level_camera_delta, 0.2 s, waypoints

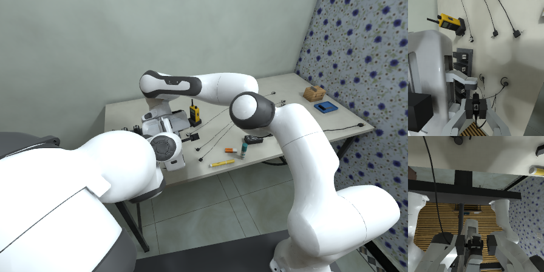R -138 590 592, 34 59 -73, 90 0 43, 30. L -127 577 566, -6 68 73, 30 71 -64, 8. Camera 760, 0 68 73, 100 0 0

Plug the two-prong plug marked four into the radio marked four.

R500499502501500499500 L497499499500499499492
